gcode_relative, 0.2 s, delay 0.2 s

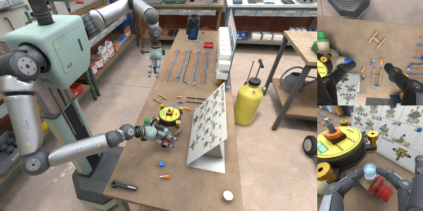R 573 -53 113, 62 60 -51, 69 -72 0, 22, tips 0 -21 145, 23 90 139, 0 19 146, -23 92 137. L 454 302 284, 0 0 -100, -1 100 0, 57, tips 0 38 145, 23 -103 129, 0 -36 147, -23 -103 129. Base. Camera 725 -681 857, -21 73 -65, 97 23 -5

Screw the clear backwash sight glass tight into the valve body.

T1 G91 G1 X0.7 Y0.8 Z0.1 A0.2 B-0.4 C2.5 S26.4
T1 M100 (thumb) 0.0 -1.9 0.0
T1 M100 (middle) 0.0 1.7 0.3
T2 G91 G1 X0.0 Y0.0 Z0.0 A0.0 B0.0 C0.0 S57.1
